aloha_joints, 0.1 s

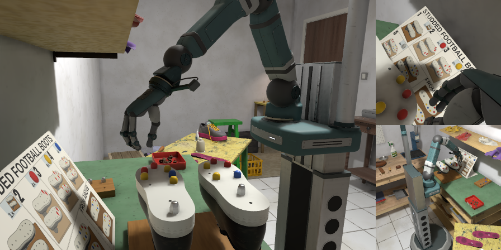R joints -22 23 108 13 0, 588 225 236, 0 0 -100, 93 36 0, 19, tips 15 30 124, 24 64 125, 7 64 125. Torso joints 713. Base. Camera 638 882 409, -24 -95 -19, -97 24 1
[-0.376, 0.396, 1.877, 0.223, 0.006, 0.20, 0.015, 0.030, 0.124, 0.024, 0.064, 0.125, 0.007, 0.064, 0.125, 0.713, 0.000, 0.000, 0.000]

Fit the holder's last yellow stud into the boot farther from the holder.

[-0.290, 0.484, 1.796, 0.217, 0.003, 0.24, 0.015, 0.028, 0.124, 0.024, 0.065, 0.126, 0.007, 0.065, 0.125, 0.713, 0.000, 0.000, 0.000]
